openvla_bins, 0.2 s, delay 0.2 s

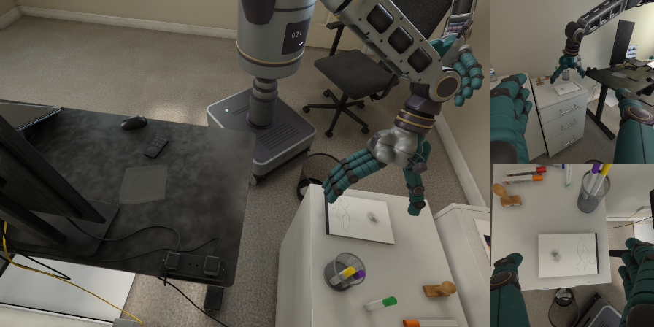R 380 111 755, -20 86 46, -97 -22 0, 202, tips 0 -132 224, 37 130 227, 0 130 227, -37 129 227. L 646 -297 868, -61 67 -43, -79 -52 33, 202, tips 0 120 232, 37 -117 234, 0 -117 234, -37 -117 234. Camera 1494, 4 -59 -81

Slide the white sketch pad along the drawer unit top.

128 129 129 128 128 128 255 128 128 128 128 128 128 128 128 128 128 128 128 128 128 128 128 128 128 255 128 128 128 128 128 128 128 128 128 128 128 128
